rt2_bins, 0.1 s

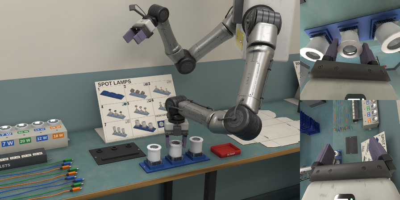R 555 7 493, 63 50 -60, 56 -82 -10, 94. L 343 203 87, 0 0 -100, -99 -13 0, 59. Base. Camera 323 1626 746, 9 -95 -31, -100 -10 1

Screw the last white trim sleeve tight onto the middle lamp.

0 128 128 128 128 128 128 0 128 127 128 128 128 114 111 128 128 128
